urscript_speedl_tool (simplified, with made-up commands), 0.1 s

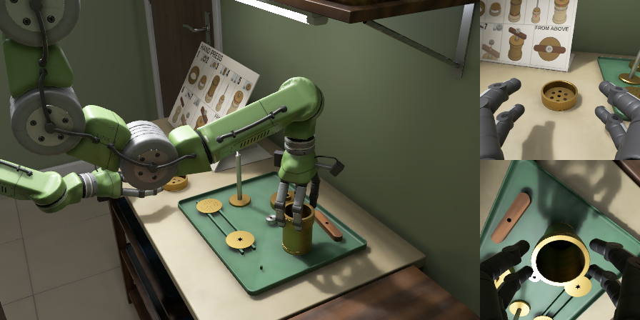R 104 587 856, 0 100 0, -44 0 -90, 73, tips 19 -44 147, 18 44 146, -18 44 146, -18 -44 146. L -263 621 1095, 76 20 62, 63 0 -77, 95, tips 18 55 146, 18 -56 147, -18 -55 147, -18 55 147. Base. Camera 683, -2 47 88, 100 3 0

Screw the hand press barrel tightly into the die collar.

right: speedl(in_tool([0.000, 0.000, 0.000, 0.00, 0.00, 0.00]), a=5)
right: rq_move(109)
right: set_thumb([0.000, 0.000, 0.000])
right: set_index([0.000, 0.000, 0.000])
right: set_middle([0.000, 0.000, 0.000])
right: set_ring([0.000, 0.000, 0.000])
left: speedl(in_tool([0.000, 0.000, 0.000, 0.00, 0.00, 0.00]), a=5)
left: rq_move(63)
left: set_thumb([0.000, 0.000, 0.000])
left: set_index([0.000, 0.000, 0.000])
left: set_middle([0.000, 0.000, 0.000])
left: set_ring([0.000, 0.000, 0.000])
set_base([0.000, 0.000, 0.00])
